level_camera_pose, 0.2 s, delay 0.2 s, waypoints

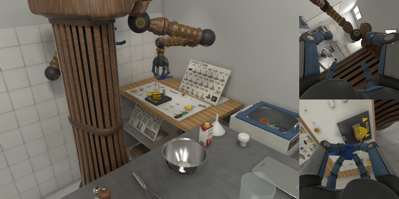R 77 654 1760, 1 100 1, -90 0 44, 34, tips 0 -28 178, 27 2 178, 2 26 177, -30 -1 178. L -258 327 1669, 66 -30 -69, 3 -90 43, 138, tips 0 79 179, 78 0 179, 0 -79 179, -78 0 179. Base. Camera 1714, -1 44 90, 100 2 0
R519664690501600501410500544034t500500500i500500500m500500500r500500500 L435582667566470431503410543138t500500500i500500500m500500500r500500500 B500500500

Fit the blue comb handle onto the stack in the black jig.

R512662679500600500400500509019t500509496i492491497m492496498r514503494 L435582667566470431504410543138 B500501500
